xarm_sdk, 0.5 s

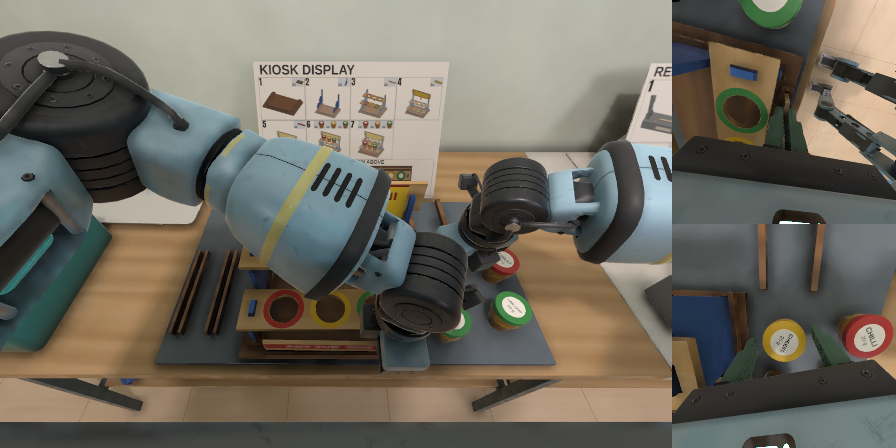R 461 -205 67, 16 4 -99, 26 -97 0, 74. L 321 -71 71, 6 5 -100, -100 0 -6, 5. Base. Head 0 50. Camera 176 0 520, 64 0 -77, 0 -100 0
right.set_servo_cartesian([460.8, -204.6, 66.9, 179.9, -9.8, 15.1])
right.set_gripper_position(569)
left.set_servo_cartesian([320.8, -71.0, 70.9, -176.7, 3.1, -89.8])
left.set_gripper_position(37)
base.move(0.0, 0.0, 0.0)
head.move(0.0, 50.0)

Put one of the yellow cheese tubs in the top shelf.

right.set_servo_cartesian([460.8, -204.7, 63.2, 179.9, -9.8, 15.1])
right.set_gripper_position(130)
left.set_servo_cartesian([320.8, -71.7, 63.9, -176.4, 1.0, -89.8])
left.set_gripper_position(1)
